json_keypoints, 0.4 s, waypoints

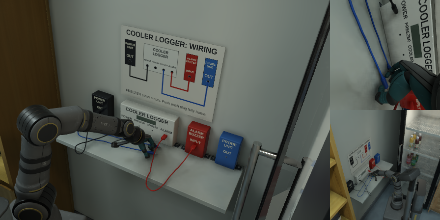R 436 -260 0, -4 -47 -88, 100 -8 0, 14, tips 14 21 91, 14 58 91, 5 37 63. Base. Camera -459 -454 746, 85 15 -51, 21 -97 7
{"arm": {"points": [440.4, -204.0, 106.1, 419.2, -258.7, 0.1, 452.9, -261.5, 0.2], "thumb": [13.8, 21.0, 90.6], "index": [14.2, 57.9, 91.3], "middle": [5.4, 36.9, 62.6]}, "base": [0.0, 0.0, 0.000]}

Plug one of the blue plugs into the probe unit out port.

{"arm": {"points": [440.4, -204.0, 106.0, 423.4, -259.0, -0.1, 448.6, -261.1, 0.0], "thumb": [14.8, 25.9, 90.6], "index": [15.2, 50.4, 91.3], "middle": [5.4, 36.9, 62.7]}, "base": [1.0, -0.1, 0.000]}
